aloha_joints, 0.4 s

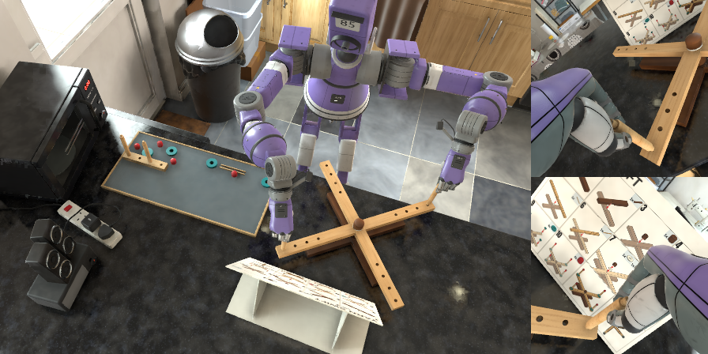R joints 117 23 -80 57 72 -68 26, 702 -117 181, 0 0 -100, 98 17 0, 3, tips 15 34 125, 16 58 126, 7 45 63, -10 43 55. L joints 129 87 -89 118 85 -70 23, 452 343 188, 1 -1 -100, -99 17 -1, 3, tips 15 -35 124, 16 -60 125, 7 -45 63, -11 -43 56. Torso joints 460. Base. Camera 1295 -81 1345, -56 -9 -82, -17 99 1
[2.249, 1.512, -1.562, 2.058, 1.481, -1.215, 0.409, 0.03, 0.015, -0.035, 0.124, 0.016, -0.060, 0.125, 0.007, -0.045, 0.063, -0.011, -0.043, 0.056, 2.038, 0.396, -1.399, 0.994, 1.252, -1.187, 0.451, 0.03, 0.015, 0.034, 0.125, 0.016, 0.058, 0.126, 0.007, 0.045, 0.063, -0.010, 0.043, 0.055, 0.460, 0.000, 0.000, 0.000]

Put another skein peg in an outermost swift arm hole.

[2.236, 1.516, -1.568, 2.064, 1.470, -1.199, 0.412, 0.00, 0.016, -0.044, 0.121, 0.017, -0.051, 0.122, 0.006, -0.045, 0.063, -0.011, -0.043, 0.056, 2.038, 0.396, -1.399, 0.995, 1.252, -1.187, 0.451, 0.00, 0.016, 0.045, 0.121, 0.017, 0.048, 0.122, 0.007, 0.045, 0.063, -0.010, 0.043, 0.056, 0.460, 0.000, 0.000, 0.000]
